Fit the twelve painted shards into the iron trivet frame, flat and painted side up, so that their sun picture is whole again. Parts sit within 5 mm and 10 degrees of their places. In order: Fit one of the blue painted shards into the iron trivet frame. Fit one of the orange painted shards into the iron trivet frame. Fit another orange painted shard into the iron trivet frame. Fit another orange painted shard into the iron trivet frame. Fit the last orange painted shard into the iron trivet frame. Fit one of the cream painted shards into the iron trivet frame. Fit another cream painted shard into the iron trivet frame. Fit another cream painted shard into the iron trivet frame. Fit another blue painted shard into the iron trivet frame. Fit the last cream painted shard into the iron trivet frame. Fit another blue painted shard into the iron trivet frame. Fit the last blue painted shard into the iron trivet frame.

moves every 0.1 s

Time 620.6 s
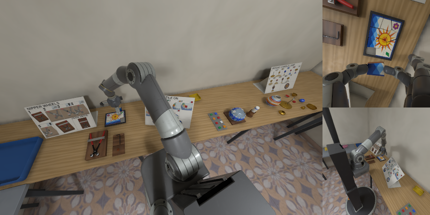C552 R404698393497600503461496592037t500468659i530595676m500528660r470595676e476574350 E475553

R497551486497507498500
R499547491499503499500
R499536496
R500525498
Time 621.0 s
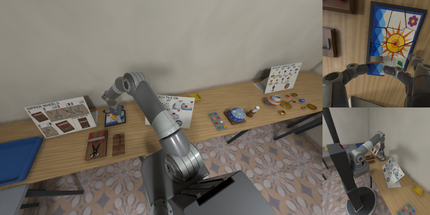C552 R403717389500600500468500595037t500468659i530595676m500528660r470595676e469586352 E475553

R501515499
hold
hold
hold
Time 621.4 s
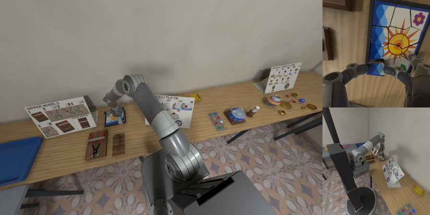C552 R403723388499600500468500595037t500468659i530595676m500528660r470595676e469588353 E475553

hold
R500500501500501500500i500510495m500484493r500510495
hold
Ri500510495r500510495
